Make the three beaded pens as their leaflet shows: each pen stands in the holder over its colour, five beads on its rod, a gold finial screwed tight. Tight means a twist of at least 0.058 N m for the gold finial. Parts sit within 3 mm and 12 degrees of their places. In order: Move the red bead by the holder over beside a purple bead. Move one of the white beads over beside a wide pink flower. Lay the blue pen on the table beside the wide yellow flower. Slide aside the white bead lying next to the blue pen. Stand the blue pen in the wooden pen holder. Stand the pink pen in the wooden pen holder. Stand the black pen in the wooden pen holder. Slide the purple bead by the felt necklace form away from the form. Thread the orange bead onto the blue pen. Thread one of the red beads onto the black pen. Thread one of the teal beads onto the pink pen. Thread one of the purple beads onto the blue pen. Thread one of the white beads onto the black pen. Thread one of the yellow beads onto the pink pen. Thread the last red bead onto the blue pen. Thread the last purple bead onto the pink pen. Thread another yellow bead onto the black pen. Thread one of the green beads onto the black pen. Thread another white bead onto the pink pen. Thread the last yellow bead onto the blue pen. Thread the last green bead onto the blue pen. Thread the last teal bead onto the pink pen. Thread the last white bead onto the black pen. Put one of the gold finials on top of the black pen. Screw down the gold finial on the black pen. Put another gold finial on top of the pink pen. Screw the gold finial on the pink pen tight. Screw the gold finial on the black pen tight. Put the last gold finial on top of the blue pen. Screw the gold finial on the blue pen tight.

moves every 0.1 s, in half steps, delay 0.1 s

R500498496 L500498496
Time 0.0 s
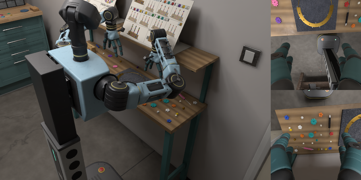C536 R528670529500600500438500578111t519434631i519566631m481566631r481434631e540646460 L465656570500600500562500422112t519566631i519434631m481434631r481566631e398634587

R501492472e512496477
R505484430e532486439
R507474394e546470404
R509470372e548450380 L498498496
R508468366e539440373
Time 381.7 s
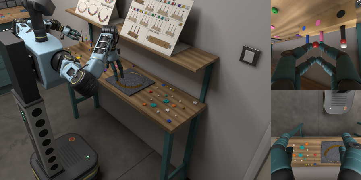C536 R468659511500600500433500575111t519434631i519566631m481566631r481434631e448632443 L380693714585551509490500599010t518512631i519487631m481494629r481507630e296647645

L582416482501492492500
L597440500501492492500
L609464517501492492500t500495498m500503499r500497499
L598480522501492494500t500496498i500508497
L565490517i500509497
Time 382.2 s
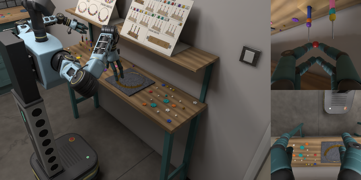C536 R468659511500600500433500575111t519434631i519566631m481566631r481434631e447632443 L399680713587548513485501599009t518512631i519487631m481494629r481507630e299651647

Lt500495498m500504498r500496498
hold
Lt500496499i500507497m500502499r500498499
Lt500497499i500506498m500501500r500499500
hold
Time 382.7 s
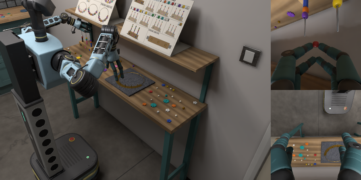C536 R468659511500600500433500575111t519434631i519566631m481566631r481434631e447632443 L404679715587547515483500598010t518512631i519487631m481494629r481507630e305658650

hold
L501500490500484504500
L502504482499468506500
L505506474499456508500
L505504470497454508500
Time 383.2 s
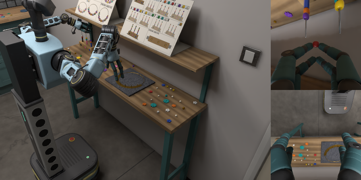C536 R468659511500600500433500575111t519434631i519566631m481566631r481434631e447632443 L405680714584549524472500596010t518512631i519487631m481493630r481508630e303655649

L507504469495454508500
L507502473495454508500
L504500482498466504500t500496499m500502499r500498499
hold
L498498496500492500500t500497499
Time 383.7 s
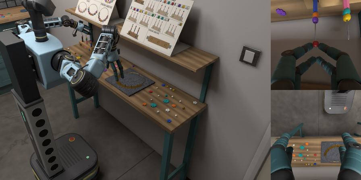C536 R468659511500600500433500575111t519434631i519566631m481566631r481434631e447632443 L406681709571554546446500584010t518512631i519487631m481494630r481507630e299651648

L498498498
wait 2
L500500498
L500502498
L500506498
L500506498
